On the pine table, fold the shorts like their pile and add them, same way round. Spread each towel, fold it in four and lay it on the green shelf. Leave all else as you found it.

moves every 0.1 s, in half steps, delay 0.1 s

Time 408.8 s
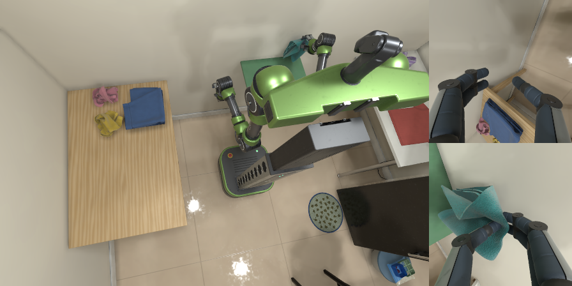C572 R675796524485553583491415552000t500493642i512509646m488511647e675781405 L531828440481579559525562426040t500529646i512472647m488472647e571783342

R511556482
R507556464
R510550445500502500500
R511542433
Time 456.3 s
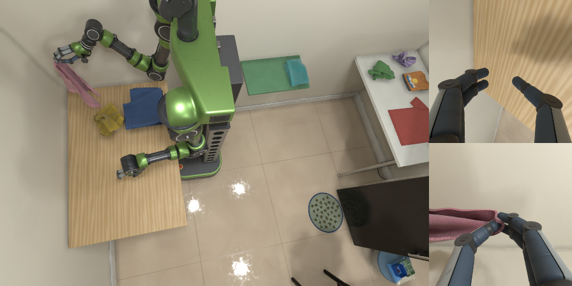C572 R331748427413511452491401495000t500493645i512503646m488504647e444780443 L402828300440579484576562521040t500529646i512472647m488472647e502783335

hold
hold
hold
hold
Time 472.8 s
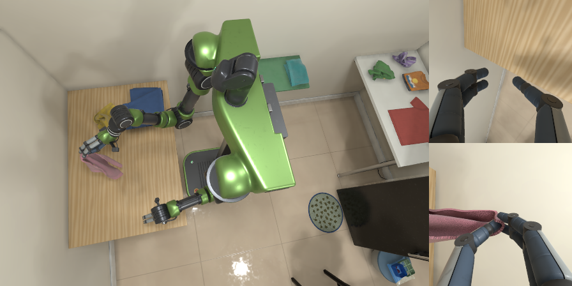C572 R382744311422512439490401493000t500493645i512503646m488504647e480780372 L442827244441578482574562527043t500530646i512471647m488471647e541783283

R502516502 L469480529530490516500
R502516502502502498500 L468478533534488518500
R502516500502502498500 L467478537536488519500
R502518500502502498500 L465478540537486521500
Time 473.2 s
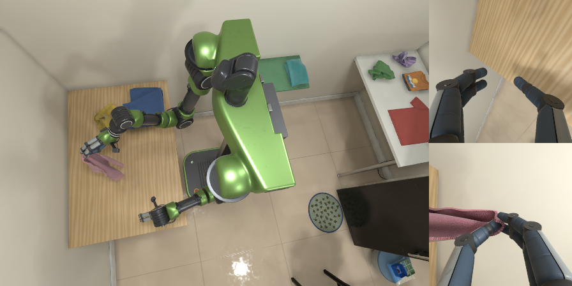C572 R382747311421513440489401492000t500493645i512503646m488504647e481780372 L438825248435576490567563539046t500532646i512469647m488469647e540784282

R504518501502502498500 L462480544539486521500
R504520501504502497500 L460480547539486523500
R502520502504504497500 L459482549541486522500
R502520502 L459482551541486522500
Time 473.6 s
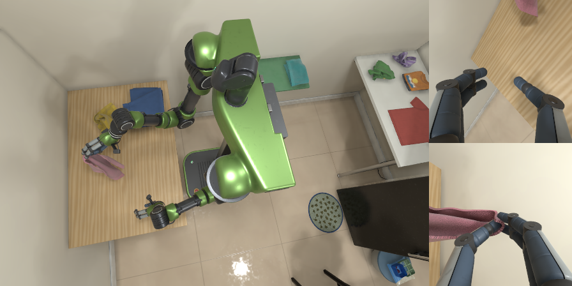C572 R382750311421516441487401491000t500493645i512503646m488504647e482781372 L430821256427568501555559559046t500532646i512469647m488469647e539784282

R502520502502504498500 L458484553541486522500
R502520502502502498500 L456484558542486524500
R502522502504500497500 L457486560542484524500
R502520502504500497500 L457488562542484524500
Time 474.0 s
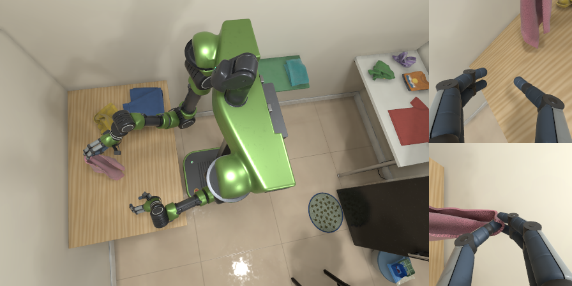C572 R382754311420518443486402490000t500493645i512503646m488504647e484781373 L423818264418557509543550575046t500532646i512469647m488469647e539784282

R502520502504500497500 L458488564541484522500
R502520502501500496500 L456490566541486522500
R502520502501500496500 L456490566541486522500
R502520502501500496500 L458492565539486523500
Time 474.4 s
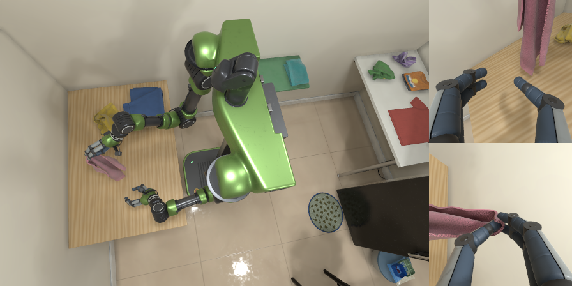C572 R382758311421520443484402488000t500493645i512503646m488504647e484781373 L415816274411544513530535588046t500532646i512469647m488469647e541783282

R502518502504500497500 L458492567537488521500
R502518502504500497500 L460492567535488522500
R504516501 L462494565535488520500
R502516502502500498500 L465496562532488518500
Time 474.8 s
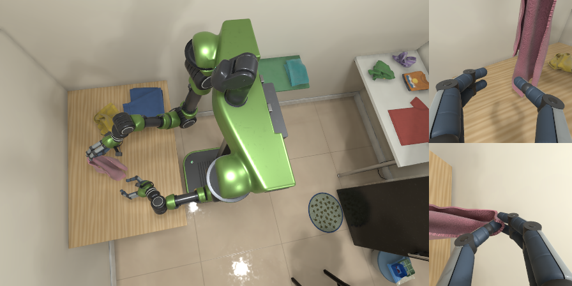C572 R382760311421522443482402487000t500493645i512503646m488504647e485782373 L409815284406532514521521595046t500532646i512469647m488469647e541784280

R502514500502500498500 L469498557530490516500
R502510500 L480498541521494512500
hold
L498498509
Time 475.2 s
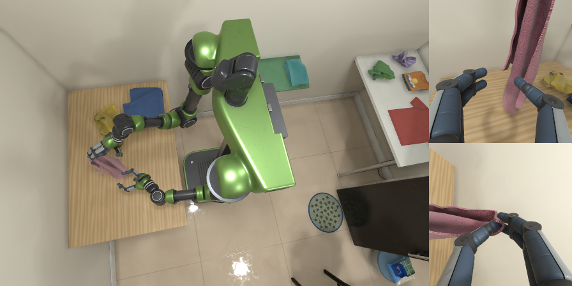C572 R382763311421524443481403486000t500493645i512503646m488504647e486782374 L403815293403521512514506599046t500532646i512469647m488469647e539784278

hold
hold
L502498502500500500500
R502498502
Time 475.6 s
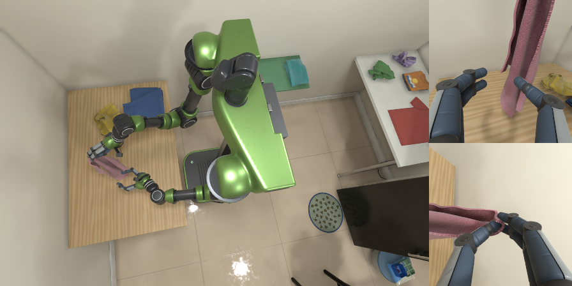C572 R382763311421524443481403486000t500493645i512503646m488504647e486782374 L403814294403520512514505599046t500532646i512469647m488469647e539784277

hold
hold
hold
hold
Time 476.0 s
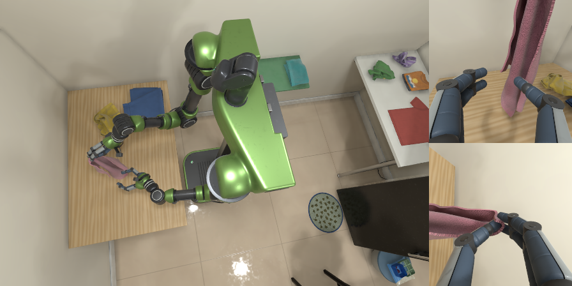C572 R382763311421524443481403486000t500493645i512503646m488504647e486782374 L403814294403520512514505599046t500532646i512469647m488469647e539784277

hold
hold
hold
hold
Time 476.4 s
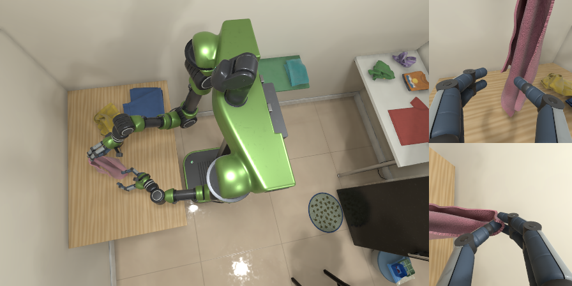C572 R382763311421524443481403486000t500493645i512503646m488504647e486782374 L403814294403520512514505599046t500532646i512469647m488469647e539784277

hold
hold
hold
L488502500498506500500t500495500i500505500m500505500
L475504499496514499500
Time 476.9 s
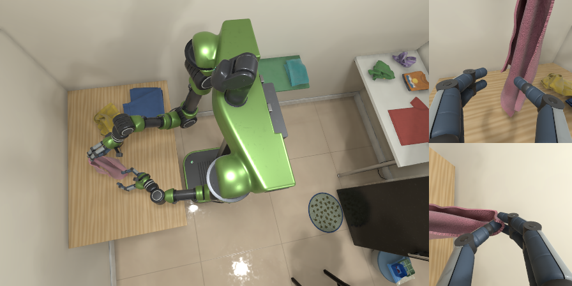C572 R382763311421524443481403486000t500493645i512503646m488504647e486782374 L403814294403520512514505599046t500532646i512469647m488469647e539784277

L461506500494522499500t500495500i500505500m500505500
L455506499493526497500t500495500i500505500m500505500
L451508500493526497500t500499500i500501500m500501500
L451506502493526497500t500492498i500506499m500506499
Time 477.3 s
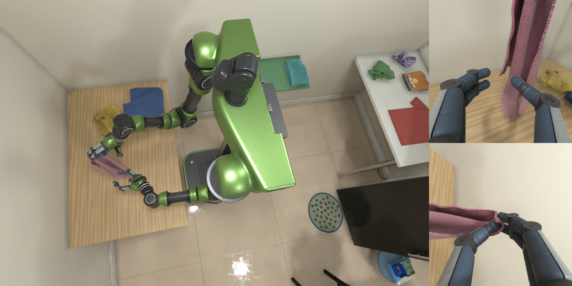C572 R382763311421524443481403486000t500493645i512503646m488504647e486782374 L397816294405521523525508597033t500525646i512475647m488475647e531785277

L455506501493526497500t500498500i500502500m500502500
L462504502493524497500t500493498i500505499m500505499
L473502499t500501500i500499500m500499500
Lt500502501i500500501m500500501
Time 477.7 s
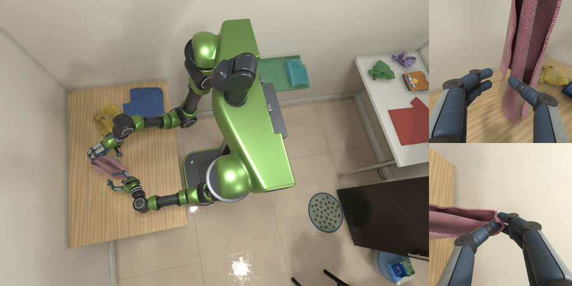C572 R382763311421524443481403486000t500493645i512503646m488504647e486782374 L389817294409523535538511592024t500520644i512479646m488479646e518784275

L496500501i500499501m500499501
L500498502500502500500
hold
hold
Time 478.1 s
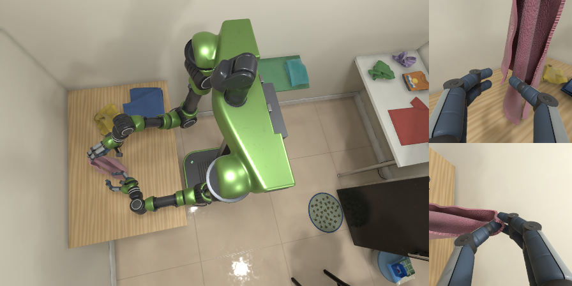C572 R382763311421524443481403486000t500493645i512503646m488504647e486782374 L388817294410524537540511591028t500523646i512478647m488478647e514784274

hold
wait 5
L497502505
L491504508
L484506511
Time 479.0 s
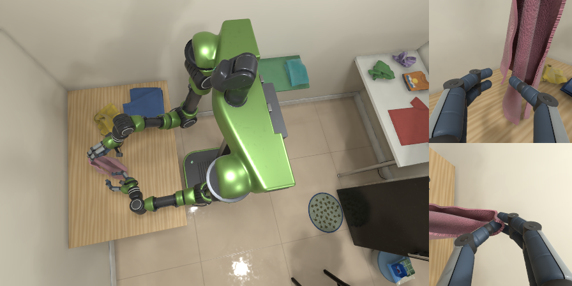C572 R382763311421524443481403486000t500493645i512503646m488504647e486782374 L388817295410524537540511591028t500523646i512478647m488478647e514784274

L482508514
L478506513
L478508513
L478506511
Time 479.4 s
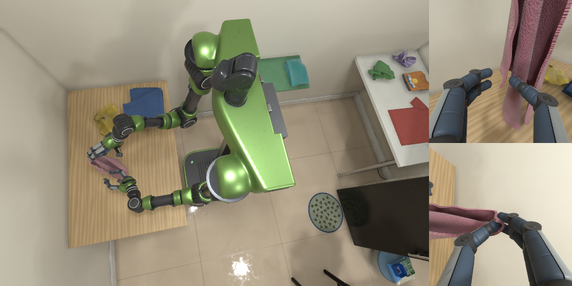C572 R382763311421524443481403486000t500493645i512503646m488504647e486782374 L384819297410524537540511591028t500523646i512478647m488478647e511783274

L478506511
L477504509
L481504506
L486500503
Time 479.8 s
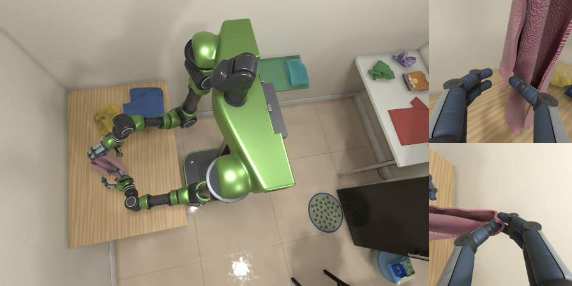C572 R382763311421524443481403486000t500493645i512503646m488504647e486782374 L381820298410524537540511591028t500523646i512478647m488478647e507783273

hold
hold
hold
hold
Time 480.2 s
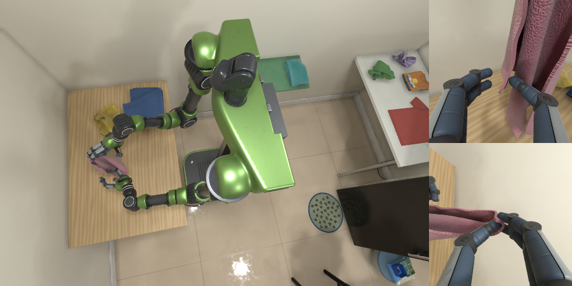C572 R382763311421524443481403486000t500493645i512503646m488504647e486782374 L379820298410524537540511591028t500523646i512478647m488478647e505782273

hold
hold
hold
hold
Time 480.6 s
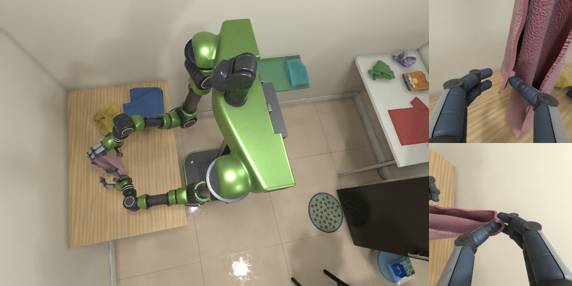C572 R382763311421524443481403486000t500493645i512503646m488504647e486782374 L379820298410524537540511591028t500523646i512478647m488478647e505782273

hold
hold
hold
hold
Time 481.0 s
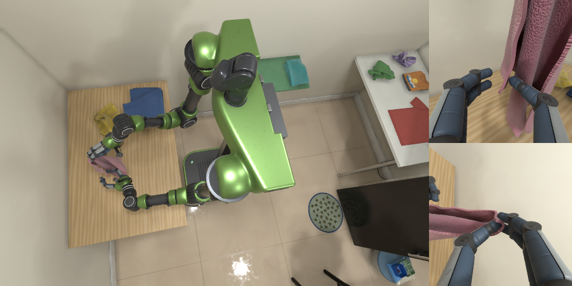C572 R382763311421524443481403486000t500493645i512503646m488504647e486782374 L379820298410524537540511591028t500523646i512478647m488478647e505782273

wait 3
Lt500494500i500506500m500506500
L500498502
Lt500494500i500506500m500506500
Lt500494500i500506500m500506500
L502500502t500494500i500506500m500506500
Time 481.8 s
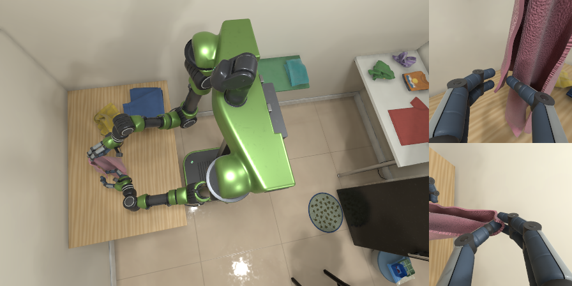C572 R382763311421524443481403486000t500493645i512503646m488504647e486782374 L379820298410524537540511591018t500518646i512483647m488483647e505782273

Lt500494500i500506500m500506500
Lt500494500i500506500m500506500
L502498502t500494500i500506500m500506500
Lt500494500i500506500m500506500
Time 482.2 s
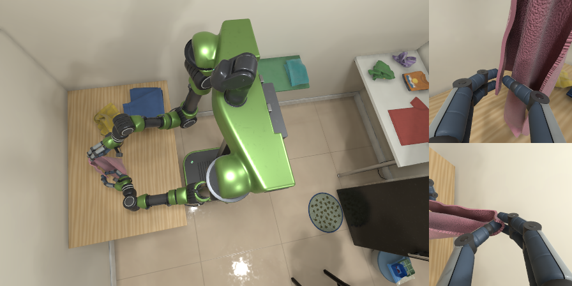C572 R382763311421524443481403486000t500493645i512503646m488504647e486782374 L379820298410524537540511591004t500511646i512490647m488490647e505782273

Lt500494499i500506499m500506499
Lt500493499i500507499m500507499
Lt500491496i500508497m500508497
Lt500479488i500518491m500517491
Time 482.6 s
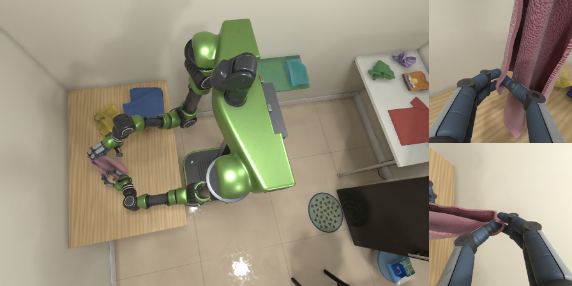C572 R382763311421524443481403486000t500493645i512503646m488504647e486782374 L379820298410524537540511591000t500508647i512493648m488493648e505782273

Lt500468479i500527485m500526485
Lt500467477i500528483m500527484
Lt500468478
L500500502i500527484
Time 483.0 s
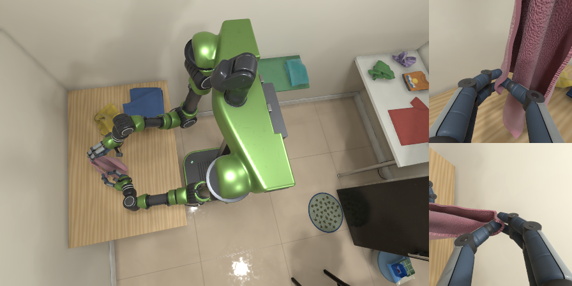C572 R382763311421524443481403486000t500493645i512503646m488504647e486782374 L379820298410524537540511591000t500505645i512494647m488496647e505782273

L501500504t500469479
L499500504
hold
L499498504
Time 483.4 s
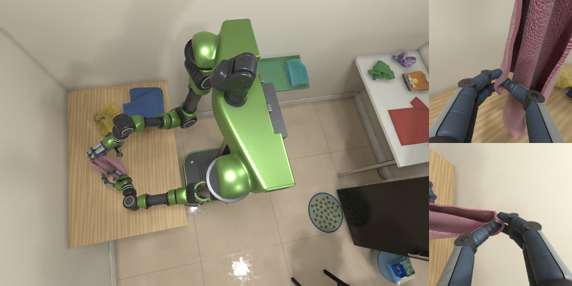C572 R382763311421524443481403486000t500493645i512503646m488504647e486782374 L379820299410524537540511591000t500505645i512495647m488497646e504782273

hold
L501500504
L501500504
hold
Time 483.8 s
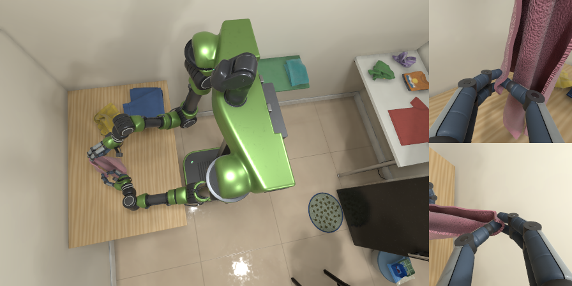C572 R382763311421524443481403486000t500493645i512503646m488504647e486782374 L378820299410524537540511591000t500505645i512495647m488497646e504782273

hold
hold
hold
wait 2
R498500502500496500500 L503492483491502504500
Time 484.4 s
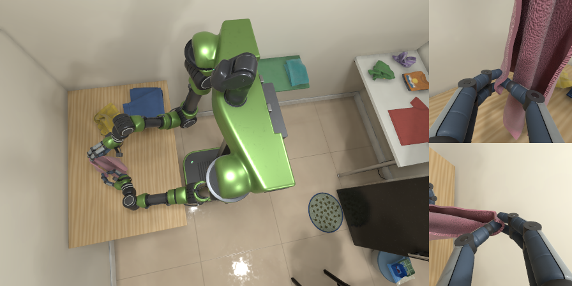C572 R382763311421524443481403486000t500493645i512503646m488504647e486782374 L378821300410524537540511591000t500505645i512495647m488497646e504782273

R495500505500492500500 L503486465481506506500
R489502508500490500500 L504478446471510510500
R487502509500488500500 L502474438467512511500
R488504511500488500500 L500470439464512513500
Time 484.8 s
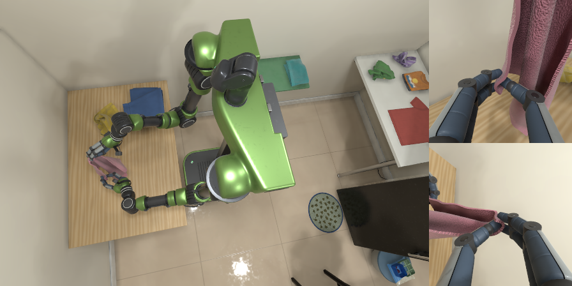C572 R381764312423524440481403485000t500493645i512503646m488504647e485782374 L378818294411525538543521588000t500505645i512495647m488497646e504782273

R488504511500486500500 L500468439464512513500
R486504513500486500500 L499466443462512514500
R485504515500484500500 L496462448460512514500
R483504518500484500500 L493458455460514514500
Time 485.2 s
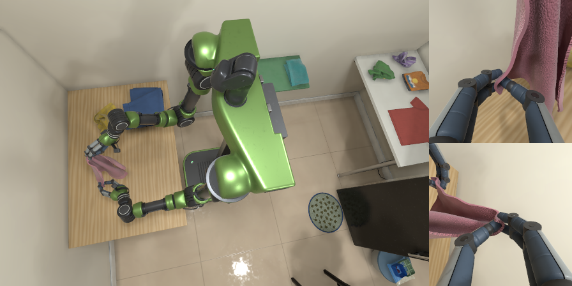C572 R379765313428524435482403484000t500493645i512503646m488504647e483781375 L378814284412526539546541578000t500505645i512495647m488497646e503781270

R483504518500486500500 L490454461458514515500
R482506520500486500500 L489450464458514515500
R480506520500486500500 L487446466456514515500
R480504522502486500500 L485440468456514515500
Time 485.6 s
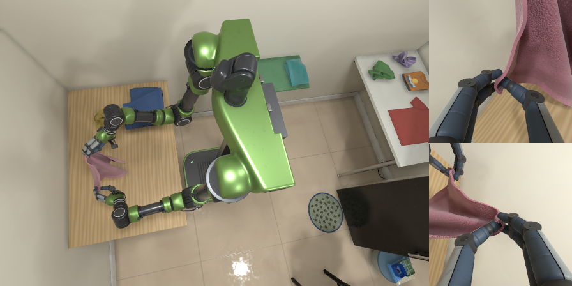C572 R376766316434524429483403482000t500493645i512503646m488504647e480780376 L376807278412528540548562563000t500505645i512495647m488497646e500781269

R479504527502486500500 L482434473456516517500
R479504529502484500500 L481432475454516517500
R480506533502484500500 L478430480454516517500
R484506534500486500500 L476430484454516517500
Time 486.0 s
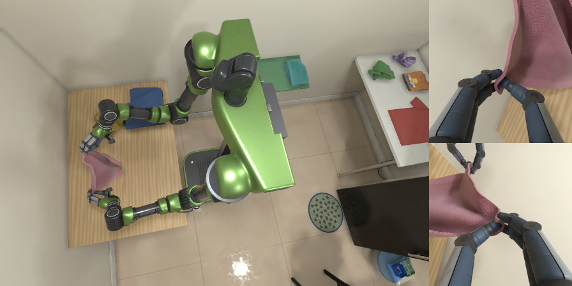C572 R372767320440525424485403480000t500493645i512503646m488504647e476779377 L373797273413529540546579541000t500505645i512495647m488497646e496779267

R489508535502486500500 L473430489456518517500
R491508538502490500500 L469426498458522516500
R492510540502492498500 L463424507462526516500
R494512542502494498500 L457422521465528517500
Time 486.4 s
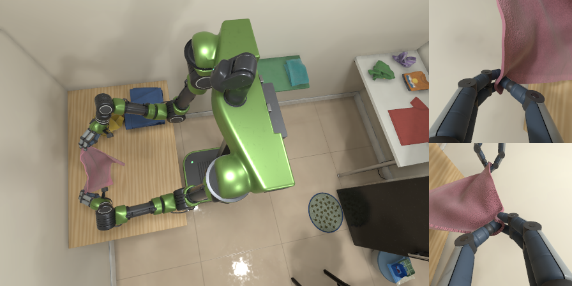C572 R370768325446526420486403478000t500493645i512503646m488504647e473778379 L368786272415531542541590516000t500505645i512495647m488497646e490777267

R493512544502494498500 L455424531465530517500
R493512546502494500500 L455434540467530517500
R493512548 L458448545466530515500
R497512547502500500500 L461466549476530511500
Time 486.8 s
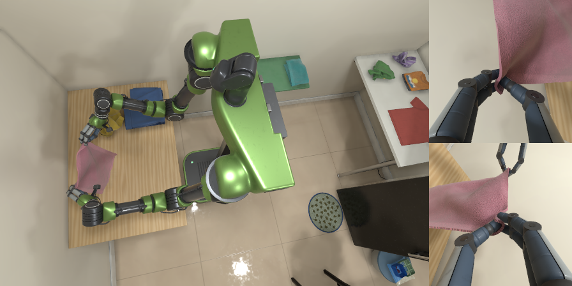C572 R368770332449527419485404477000t500493645i512503646m488504647e471778381 L361775276420532550533594492000t500504645i512495647m488497646e480772266

R501510547502508500500 L465482550483530507500
R507508546502512498500 L467492551493528504500
R513506544502516498500 L470498553496528503500
R519504543502518498500 L471500557500528502500
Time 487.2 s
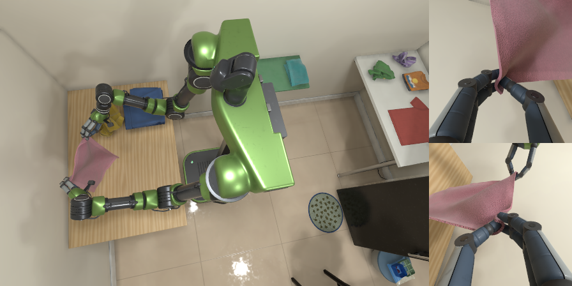C572 R368772339447528420484404477000t500493645i512503646m488504647e472778383 L356772284426534558527594479000t500504645i512495647m488497646e472767268

R521504545502518500500 L473502560500526500500
R525504546502518500500 L476504562500526500500
R527504546502516500500 L476504566500524500500
R529504543502516500500 L478508564500524500500
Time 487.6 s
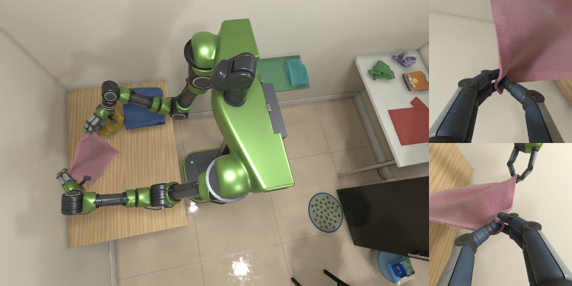C572 R371773347439530427481404477000t500493645i512503646m488504647e478780384 L350773295437534569523594475000t500504645i512495647m488497646e465762269

R528502539502514500500 L482508561500522500500
R522502528 L488506543
hold
hold
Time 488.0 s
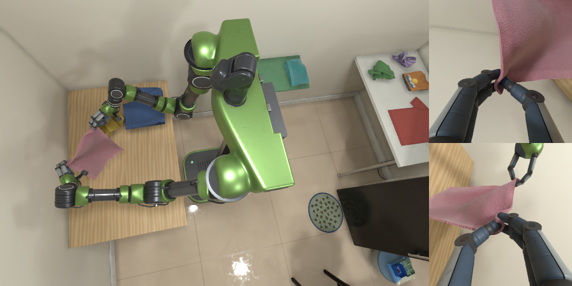C572 R374774353434531431479405478000t500493645i512503646m488504647e483782385 L347774303444534576521594472000t500504645i512495647m488497646e460756272

hold
hold
hold
hold
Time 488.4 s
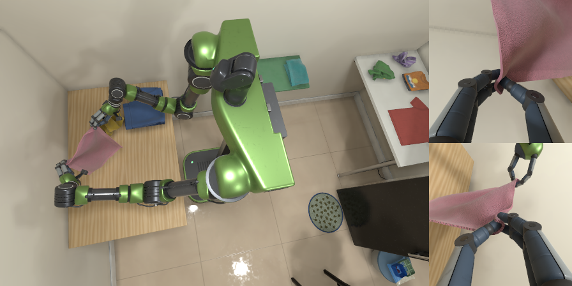C572 R375774353434531432479405478000t500493645i512503646m488504647e484782386 L347774304445534576520594472000t500504645i512495647m488497646e459756272

hold
hold
hold
L504498499
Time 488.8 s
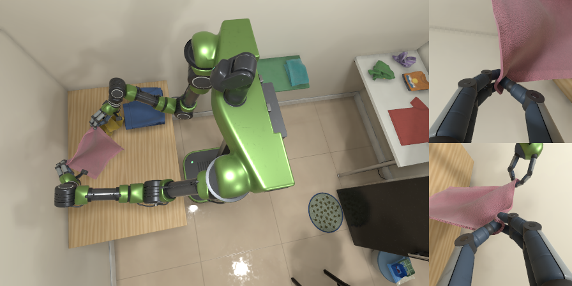C572 R375774354434531432479405478000t500493645i512503646m488504647e484782386 L347774304445534576520594472000t500504645i512495647m488497646e459756272

hold
hold
R502498500
hold
